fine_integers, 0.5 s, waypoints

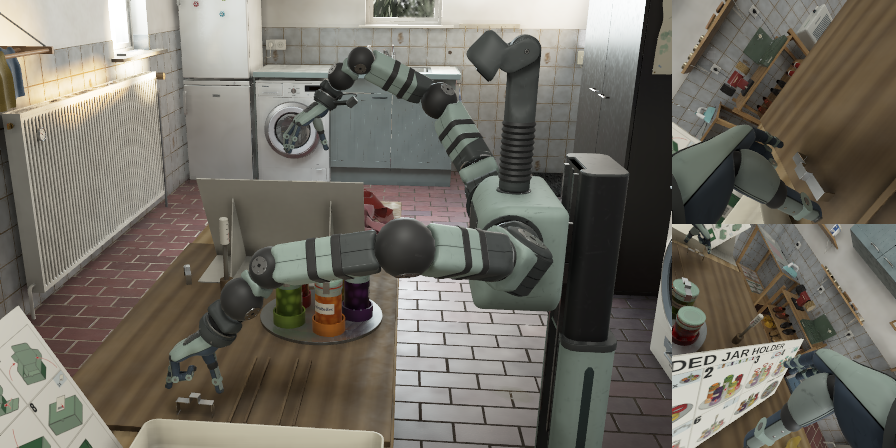R 525 -350 342, 0 0 -100, 90 43 0, 81, tips 13 -10 103, 18 89 104, 3 90 105, -11 90 102. L 629 363 71, 0 0 -100, -100 5 0, 55, tips 12 6 104, 13 -85 105, 5 -37 62, -8 -34 55. Base. Camera 277 1408 720, 9 -95 -31, -100 -10 0
52482,-35009,34164,16760,26533,-10,8060,1255,-1038,10328,1774,8901,10426,331,8964,10527,-1054,8992,10217,62909,36310,7123,-21581,22760,30,5468,1235,643,10431,1252,-8494,10486,502,-3676,6248,-824,-3407,5517,0,0,0

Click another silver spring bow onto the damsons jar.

52496,-34974,34190,16758,26531,-7,8060,1251,-1032,10330,1776,8896,10428,329,8961,10529,-1056,8988,10219,62921,36412,3779,-21590,22715,21,5488,1245,737,10453,1256,-8489,10489,503,-3678,6259,-825,-3407,5462,-2,-18,-1
